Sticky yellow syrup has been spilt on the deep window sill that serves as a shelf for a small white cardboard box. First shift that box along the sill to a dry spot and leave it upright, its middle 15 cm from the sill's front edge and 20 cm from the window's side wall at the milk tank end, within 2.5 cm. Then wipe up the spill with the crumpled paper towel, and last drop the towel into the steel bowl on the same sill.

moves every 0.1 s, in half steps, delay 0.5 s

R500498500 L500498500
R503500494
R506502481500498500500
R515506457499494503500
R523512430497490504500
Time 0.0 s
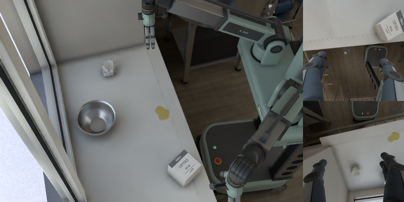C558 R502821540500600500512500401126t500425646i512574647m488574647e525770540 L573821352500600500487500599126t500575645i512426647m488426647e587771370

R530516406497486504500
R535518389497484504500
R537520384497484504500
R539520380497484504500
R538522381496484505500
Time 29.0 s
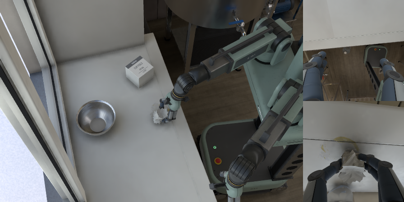C558 R523877464465593486540501408036t500470645i512520647m488525647e565822487 L573822352500600500487500599126t500575645i512426647m488426647e587771370

R449502565i500494499
R429502541t500506499i500495499m500494499
R417502511t500505499i500496499
R420502478t500504500m500495499
R432502446i500497499
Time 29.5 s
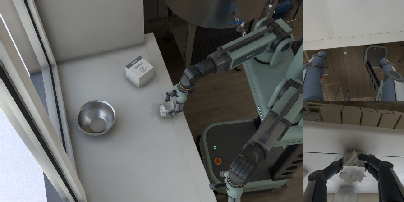C558 R527877476465592485540500408035t500471645i512521647m488525647e571822496 L573821352500600500487500599126t500575645i512426647m488426647e587771370

R458502423
R487502409t500505499
R519502410i500497500
R547502419t500506499
R570502441t500508499i500495499m500493499
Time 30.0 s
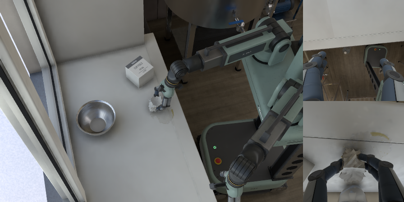C558 R511877478466593485540500408036t500470646i512520646m488525647e554821498 L573821353500600500487500599126t500575645i512426647m488426647e587771370

R587502468
R592502502
R587502534t500506499i500497499m500495499
R569502551t500505499m500496499
R547502552i500498499
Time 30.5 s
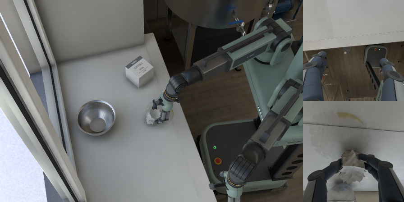C558 R515877460465593486540501408036t500469646i512520647m488525647e557821483 L573821352500600500487500599126t500575645i512426647m488426647e587771370

R526502538t500504499m500496499
R512502521
hold
Rt500506499i500495499m500494499
Rt500508499i500494499m500493499
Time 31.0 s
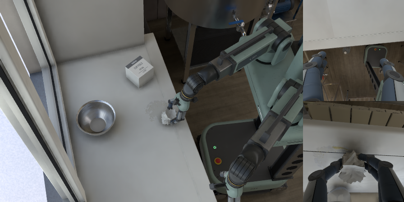C558 R532877465465592485540500408036t500470646i512521647m488525647e574822489 L573821352500600500487500599126t500575645i512426647m488426647e587771370

R502500504
hold
Rt500505499i500496499m500494499
Rt500504499m500495499
hold
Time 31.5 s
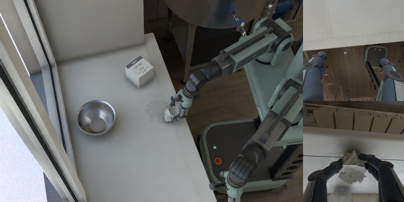C558 R533878467465593485540500408036t500470646i512521647m488526647e575822491 L573821352500600500487500599126t500575645i512426647m488426647e587771370

Rt500503499i500497499
hold
Rm500496499
Rm500495499
Rt500506499i500496499m500494499
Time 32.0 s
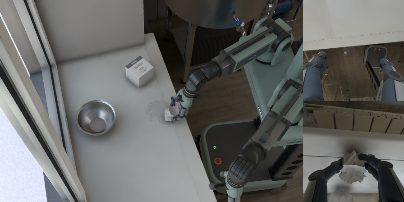C558 R533877467465593485540500408036t500470646i512521647m488526647e575822491 L573821352500600500487500599126t500575645i512426647m488426647e587771370

Rt500507499i500494499m500493499
Ri500494498
Rt500507499
Rt500505499i500496499m500494499
Ri500497499m500495499
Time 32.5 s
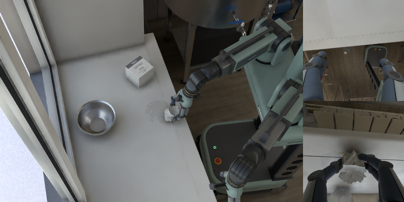C558 R533877467465593485540500408037t500470646i512521647m488526647e575822491 L573821352500600500487500599126t500575645i512426647m488426647e587771370

Rt500504499
Ri500497499m500496499
Rt500504499i500497499
hold
Rt500506499i500496499m500494499
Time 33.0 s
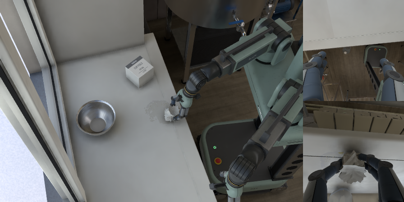C558 R533877467465593485540500408036t500470646i512520647m488525647e575822491 L573821352500600500487500599126t500575645i512426647m488426647e587771370

Rt500507499i500494499m500493499
Rt500508498i500493498m500492498
Ri500494498
Rt500506499i500496499m500494499
Rt500504499m500495499
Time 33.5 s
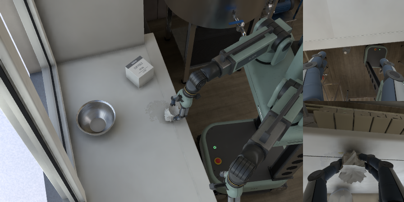C558 R533877467465593485540500408037t500470646i512521647m488526647e575822491 L573821352500600500487500599126t500575645i512426647m488426647e587771370

Ri500497499
Rt500504500i500497499m500495499
hold
Rt500507499i500495499m500493499
hold
